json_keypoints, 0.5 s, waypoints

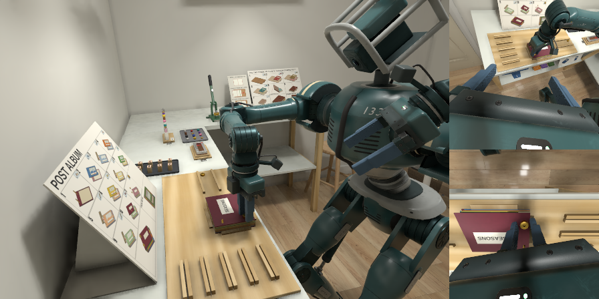R 457 -7 847, 0 0 -100, -5 100 0, 25. L 326 198 1065, 56 -50 -66, -63 -77 4, 110. Base. Camera 737 539 1269, -36 -86 -36, -91 40 -4
{"right": {"points": [456.9, -6.5, 966.8, 457.6, -29.6, 846.9, 455.5, 15.5, 846.7]}, "left": {"points": [258.2, 257.1, 1144.3, 284.8, 147.4, 1067.6, 367.1, 247.9, 1062.7]}, "base": [0.0, 0.0, 0.000]}

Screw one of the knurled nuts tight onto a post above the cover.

{"right": {"points": [456.7, -7.5, 967.1, 462.5, -16.9, 847.1, 450.5, 1.5, 847.1]}, "left": {"points": [258.1, 256.8, 1144.6, 284.7, 147.1, 1067.9, 367.1, 247.6, 1063.0]}, "base": [0.0, 0.1, 0.000]}
